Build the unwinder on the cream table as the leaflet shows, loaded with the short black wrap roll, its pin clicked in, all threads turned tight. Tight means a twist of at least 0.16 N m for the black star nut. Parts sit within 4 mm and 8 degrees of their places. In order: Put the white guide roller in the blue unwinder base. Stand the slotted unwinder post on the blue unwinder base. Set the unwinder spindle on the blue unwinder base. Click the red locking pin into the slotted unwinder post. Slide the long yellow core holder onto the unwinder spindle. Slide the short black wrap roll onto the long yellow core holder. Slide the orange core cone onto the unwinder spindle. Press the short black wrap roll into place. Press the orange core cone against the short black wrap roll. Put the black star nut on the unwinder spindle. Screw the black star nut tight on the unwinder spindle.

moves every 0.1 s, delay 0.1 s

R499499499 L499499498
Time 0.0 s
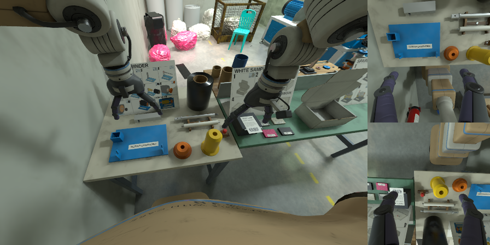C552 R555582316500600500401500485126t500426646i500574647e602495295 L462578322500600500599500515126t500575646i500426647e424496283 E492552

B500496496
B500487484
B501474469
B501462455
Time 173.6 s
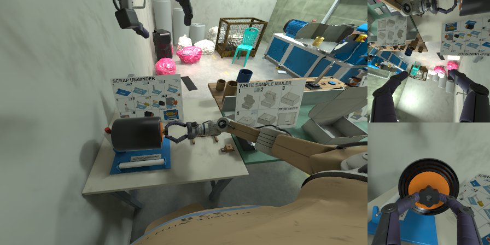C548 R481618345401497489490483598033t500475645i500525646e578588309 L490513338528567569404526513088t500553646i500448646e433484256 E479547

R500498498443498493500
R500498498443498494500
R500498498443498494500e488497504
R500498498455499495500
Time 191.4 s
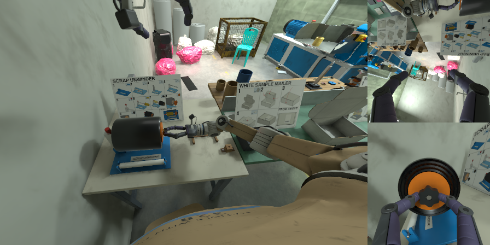C548 R480618345401497489489553584034t500475646i500525646e574588309 L490513338528567569404526513088t500553646i500448646e433484257 E479547

R500498498467499496500
R500498498488500498500
hold
hold
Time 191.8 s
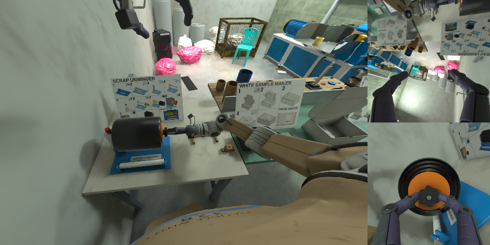C548 R480618345401497489492588547034t500475646i500525646e571588309 L490513338528567569404526513088t500553646i500448646e433484256 E479547

Rt500521493i500470488
R500498498502500500500t500507498i500489497
Rt500499500i500501500
R500498498503500500500t500497500i500503500
R500498498506500501500t500495500i500505500
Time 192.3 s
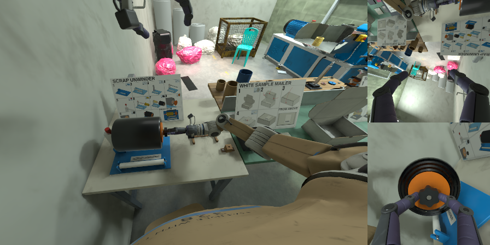C548 R480619345401497489492587548036t500474646i500526646e571588309 L490513338528567569404526513088t500553646i500448646e433484256 E479547

R499498498512500502500t500491500i500509500
R499498498528501503500t500492500
R500497498544501504500t500495500i500505500
R500498498551502505500
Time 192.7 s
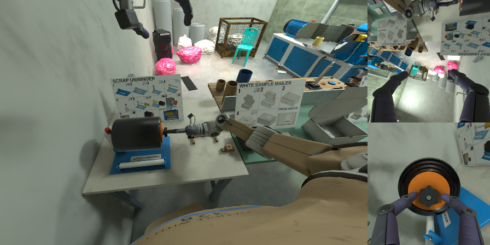C548 R480618345401497489490574566052t500465646i500534647e572588309 L490513338528567569404526513088t500553646i500448646e433484256 E479547

R500498498553502506500
R500498498553501506500
R499498498553501506500
R499498498553502506500
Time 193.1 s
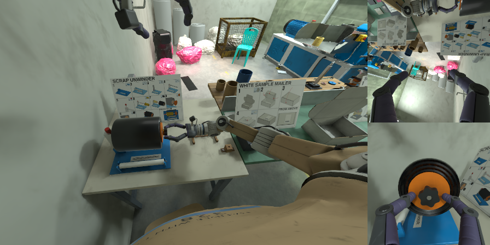C548 R480618345401497489488508599055t500464646i500536646e576588309 L490513338528567569404526513088t500553646i500448646e433484256 E479547

R500498498552502506500
R500498498553502505500
R499498498553502505500
R500499498554502506500
